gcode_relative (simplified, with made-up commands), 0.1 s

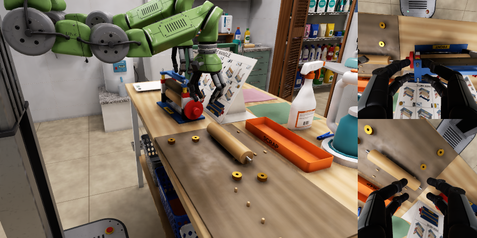R 522 -183 175, 1 -1 -100, -61 79 -1, 39, tips 18 -27 147, 18 28 147, -18 28 147, -18 -28 147. L 519 11 231, 1 -1 -100, 1 100 -1, 28, tips 19 22 147, 18 -22 146, -18 -22 147, -18 22 147. Base. Camera 140 -877 443, 34 85 -40, 92 -38 -1

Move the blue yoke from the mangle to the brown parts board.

T1 G91 G1 X2.2 Y22.2 Z8.5 A-0.1 B-0.1 C3.9 S39.5
T2 G91 G1 X2.7 Y22.2 Z4.8 A0.1 B0.0 C0.1 S27.8
